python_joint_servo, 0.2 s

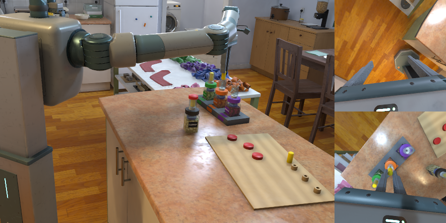R joints 97 53 -87 64 -90 100 110, 688 -527 214, 0 0 -100, -99 14 0, 19. L joints -27 130 40 122 123 -77 51, 458 312 306, 0 0 -100, 0 -100 0, 128. Torso joints 762. Base. Camera -928 -935 668, 85 36 -39, 41 -91 5
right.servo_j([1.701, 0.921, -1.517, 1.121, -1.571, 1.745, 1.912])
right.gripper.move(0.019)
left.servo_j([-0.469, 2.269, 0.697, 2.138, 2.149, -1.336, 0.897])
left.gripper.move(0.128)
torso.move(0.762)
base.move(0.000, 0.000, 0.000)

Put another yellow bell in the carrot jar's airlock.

right.servo_j([1.656, 0.932, -1.520, 1.140, -1.577, 1.700, 1.920])
right.gripper.move(0.000)
